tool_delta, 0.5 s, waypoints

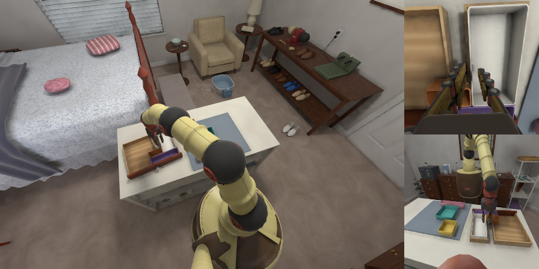R -315 946 550, 1 100 0, 90 -1 44, 26. Camera 1028, 0 84 55, 100 0 0

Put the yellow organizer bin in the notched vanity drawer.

R509582430500514502501
